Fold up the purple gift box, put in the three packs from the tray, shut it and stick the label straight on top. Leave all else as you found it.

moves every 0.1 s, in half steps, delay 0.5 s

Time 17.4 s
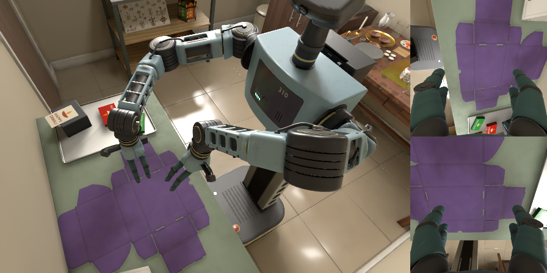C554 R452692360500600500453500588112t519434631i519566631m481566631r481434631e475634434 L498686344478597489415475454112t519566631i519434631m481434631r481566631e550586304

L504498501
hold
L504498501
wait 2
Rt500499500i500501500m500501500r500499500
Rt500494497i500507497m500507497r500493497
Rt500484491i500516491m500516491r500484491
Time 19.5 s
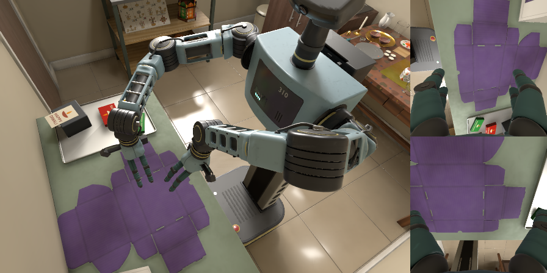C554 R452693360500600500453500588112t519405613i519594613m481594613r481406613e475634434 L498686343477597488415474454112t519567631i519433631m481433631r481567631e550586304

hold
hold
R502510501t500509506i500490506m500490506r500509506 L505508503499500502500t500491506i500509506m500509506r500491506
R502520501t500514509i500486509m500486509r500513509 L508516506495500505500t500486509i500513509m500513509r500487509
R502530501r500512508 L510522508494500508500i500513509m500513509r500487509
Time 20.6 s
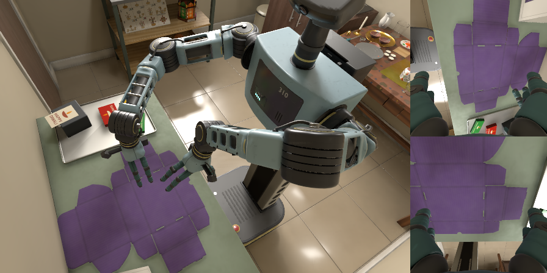C554 R452695360500600500453500588112t519418621i519583620m481583620r481416620e475635434 L498688344475596486415471455112t519582621i519416620m481416620r481584620e549586306

R502530501i500495502m500495502r500505502 L509526510494500510500t500487500i500512501m500512501r500488501e480510526
R502530501t500514504i500479506m500479506r500521506 L511524510494500510500t500489500i500513501m500513501r500487501e482510525
R504530501t500500501i500500501m500500501r500502501 L508524508496500509500t500488500i500512500m500512500r500488500e481512523
R504532501t500497499i500504499m500504499 L508524508496500509500t500488500i500512500m500512500r500488500
R502532501 L508524508496500509500t500488500i500511500m500511500r500489500
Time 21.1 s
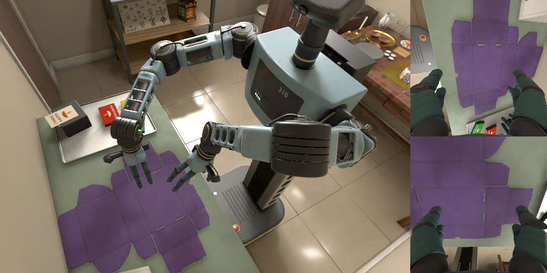C554 R452702360500600500453500588112t519431629i519570629m481570629r481429629e476638433 L499694346468593483418464456112t519564631i519433630m481433630r481567630e545588310

R502530499 L510526508494500508500t500495500i500512500m500512500r500488500
R502530499 L511524510494500510500t500495500i500505500m500505500r500495500
R502530499 L509524510494500510500i500505500m500505500r500495500
R502528499 L509524510496500509500i500503500m500503500r500497500e483534506
R502518501 L508526508496500509500t500491499i500514499m500515499r500486499e484540500
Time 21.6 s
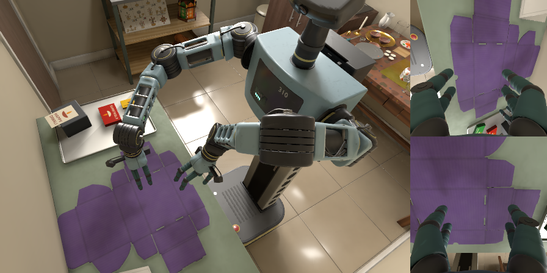C554 R452709361500600500453500588109t519436632i519562633m481562633r481438633e477641432 L501699347462590479421457457079t519545631i519451631m481450631r481549631e541590315

R502510501 L508526508496500509500t500497500i500505500m500505500r500495500e484544496
L508524508494500510500t500502500i500499500m500499500r500501500e484544500
L509524510494500510500e484546502
L508524508494500510500e486546502
L508526508496500509500e488546501
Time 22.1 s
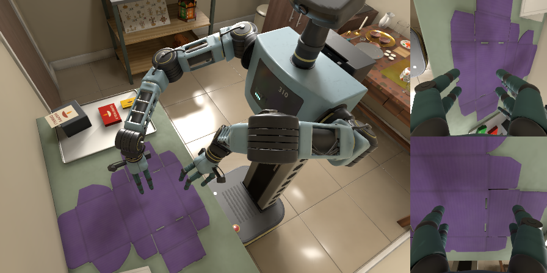C554 R452716360500600500453500588112t519434631i519566631m481566631r481435631e478644431 L502705349456586476424450459060t519537631i519461631m481461631r481539631e537595319

L508526508496500509500e488546503
L510524508496500507500e490544503
L508516506e494532500
Le498516499
L502502501499500502500
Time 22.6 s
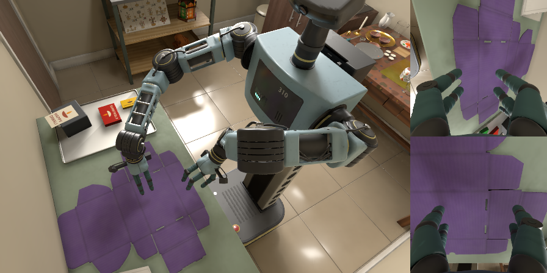C554 R452718361500600500453500588112t519434631i519566631m481566631r481434631e478645431 L503710351450582473428443461057t519537631i519464631m481464631r481536631e534605319

hold
hold
L502498499
hold
R504498499
